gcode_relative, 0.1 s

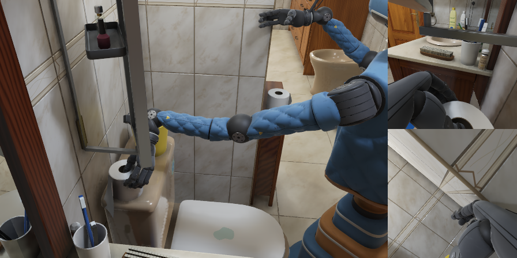R 577 -22 1230, -9 99 -6, 99 9 -4, 96, tips 17 -13 122, 29 106 124, 6 107 125, -18 107 121. L 490 722 871, 15 63 -77, 97 -23 0, 31, tips 16 -21 124, 25 -67 125, 6 -69 125, -14 -66 121. Camera -306 1072 1629, 65 -51 -56, -62 -79 0

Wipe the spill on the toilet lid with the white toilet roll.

T2 G91 G1 X0.0 Y0.0 Z0.0 A0.0 B0.0 C0.0 S13.1
T2 M100 (thumb) 0.8 -14.7 -3.8
T2 M100 (index) -0.3 6.6 -0.7
T2 M100 (middle) 0.0 3.8 -0.5
